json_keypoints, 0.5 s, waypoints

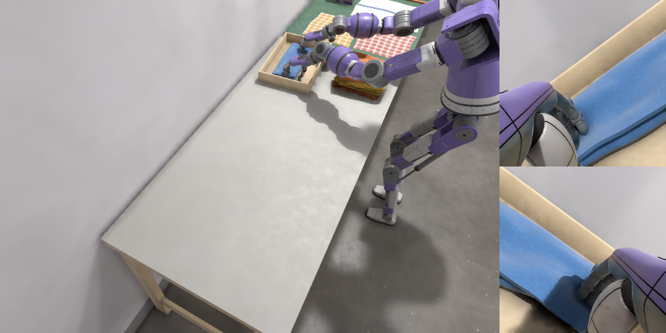R 674 -144 28, 15 1 -99, 99 4 15, 44, tips 15 18 125, 21 77 124, 5 77 125, -13 77 122. L 667 61 26, 15 0 -99, -99 -3 -15, 43, tips 15 -18 124, 21 -76 125, 4 -76 125, -13 -77 122. Base. Camera 220 1445 1091, 28 -56 -78, -90 -44 0
{"right": {"points": [656.2, -145.0, 146.9, 642.1, -145.5, 23.5, 705.8, -143.0, 33.0], "thumb": [15.1, 17.7, 124.8], "index": [21.0, 77.3, 124.5], "middle": [4.6, 77.0, 125.0], "ring": [-12.5, 77.1, 121.5]}, "left": {"points": [649.8, 60.0, 145.1, 636.1, 59.6, 21.8, 698.7, 61.6, 31.1], "thumb": [15.1, -17.8, 124.2], "index": [21.1, -76.4, 124.8], "middle": [4.0, -75.9, 125.4], "ring": [-12.5, -76.9, 121.6]}, "base": [0.0, 0.0, 0.000]}

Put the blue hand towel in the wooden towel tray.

{"right": {"points": [654.1, -145.3, 143.8, 643.9, -145.9, 19.9, 707.6, -143.3, 31.6], "thumb": [15.2, 17.8, 124.8], "index": [21.0, 77.2, 125.5], "middle": [3.6, 77.9, 126.0], "ring": [-11.6, 76.1, 121.5]}, "left": {"points": [647.2, 58.9, 142.5, 637.2, 59.2, 18.6, 700.9, 61.2, 30.5], "thumb": [15.3, -17.0, 124.2], "index": [21.1, -76.8, 125.6], "middle": [4.0, -77.9, 124.4], "ring": [-12.5, -77.0, 121.7]}, "base": [0.0, 0.2, 0.000]}
